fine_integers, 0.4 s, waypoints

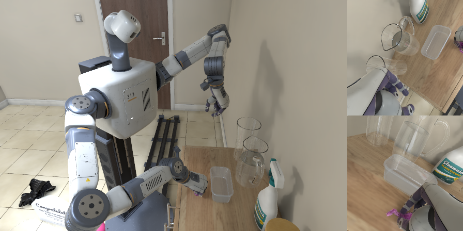R 419 2 828, -12 17 -98, 82 57 0, 0, tips 15 35 124, 16 55 125, 6 44 67, -10 41 59, -22 41 53. L 357 207 1094, -51 9 -86, -86 -16 49, 9, tips 15 -30 124, 15 -63 125, 6 -44 74, -10 -40 66, -22 -39 60. Base. Camera 715 -547 1591, -51 68 -53, 81 59 -2
41876,227,82767,-13713,-26103,-1420,0,1499,3529,12367,1637,5522,12492,643,4365,6674,-977,4054,5888,-2152,4062,5346,35743,20740,109393,21010,-18284,-6606,893,1496,-2958,12407,1544,-6339,12522,646,-4363,7434,-967,-4010,6588,-2158,-3902,5978,0,0,0

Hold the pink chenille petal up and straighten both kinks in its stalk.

41326,1400,85884,-13625,-23454,-743,0,1637,4233,12168,1788,4806,12274,645,4370,6286,-980,4130,5661,-2165,4213,5077,35959,20230,109135,21009,-18285,-6601,942,1488,-2926,12439,1530,-6389,12530,643,-4354,7434,-980,-4040,6532,-2069,-3899,5945,-13,23,-2
